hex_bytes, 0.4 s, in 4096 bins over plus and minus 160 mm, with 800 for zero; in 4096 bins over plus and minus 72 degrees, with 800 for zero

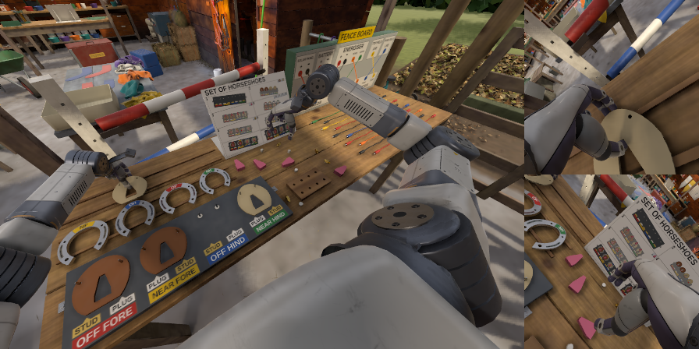R 67 377 543, 0 100 0, -80 0 60, 67, tips 15 6 124, 23 87 125, 6 88 125, -10 41 66, -21 39 60. L -547 547 455, 0 100 0, 56 0 -83, 51, tips 15 -11 124, 24 -78 125, 6 -76 125, -10 -41 66, -22 -39 59. Base. Camera 1424, 0 75 67, 100 0 0

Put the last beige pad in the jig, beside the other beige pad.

8008008008008008004CB8008008008008008008008008008008008008008008008008007A0800800800AA380C7287DA7F58747EC8008457E88008007C78068027DC800800800
